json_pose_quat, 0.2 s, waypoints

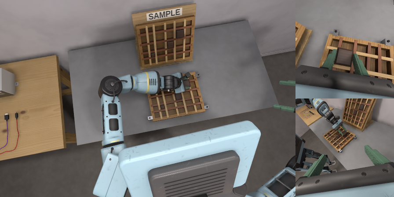R 531 -314 350, 5 82 -58, 100 -9 -3, 110. L 548 63 79, 41 -52 -75, -85 -51 -11, 46. Base. Camera 159 180 1113, 21 7 -98, 32 -95 0
{"right": {"position": [0.531, -0.314, 0.350], "rotation": [0.321, -0.660, -0.594, -0.329], "gripper": 0.110}, "left": {"position": [0.548, 0.063, 0.079], "rotation": [0.128, 0.803, -0.479, 0.331], "gripper": 0.046}, "base": [0.000, 0.000, 0.000]}

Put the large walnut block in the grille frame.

{"left": {"position": [0.547, 0.064, 0.075], "gripper": 0.036}}
